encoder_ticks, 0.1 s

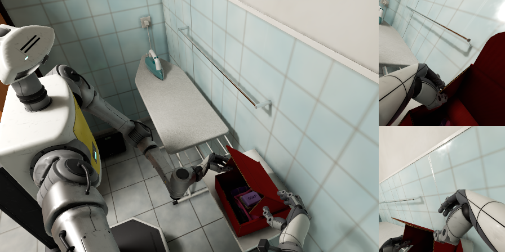R joints 47 93 -84 102 40 38 88, 596 -382 322, 10 84 -53, 93 11 35, 45, tips 14 20 134, 25 82 136, 7 82 135, -11 82 132. L joints 33 1 -74 79 -43 -90 172, 615 -113 156, 83 -43 -35, -46 -89 0, 2, tips 18 -44 133, 25 -63 135, 6 -61 135, -11 -57 131. Torso joints 897. Base. Camera 262 -620 999, 24 67 -70, 92 -39 -6
2579,3105,1087,3211,2498,2482,3055,45,14,20,134,25,82,136,7,82,135,-11,82,132,2428,2064,1201,2949,1561,1027,4007,2,18,-44,133,25,-63,135,6,-61,135,-11,-57,131,897,0,0,2048

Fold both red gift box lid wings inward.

2617,3117,1094,3234,2445,2423,3053,45,14,20,134,25,81,136,7,82,135,-11,82,132,2428,2065,1200,2950,1562,1029,4006,0,18,-49,132,24,-56,133,6,-60,134,-11,-57,131,897,0,0,2048
